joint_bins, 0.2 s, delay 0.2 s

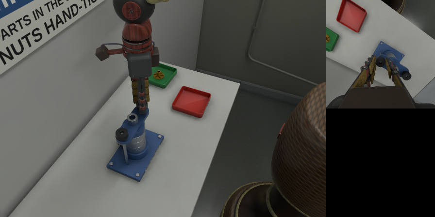R joints -32 19 27 83 0 51 168, 553 327 175, 0 0 -100, -69 72 0, 31. Torso joints 261. Camera 229 692 670, 39 -56 -73, -82 -57 0

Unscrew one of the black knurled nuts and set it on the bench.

128 127 128 129 128 127 102 51 128
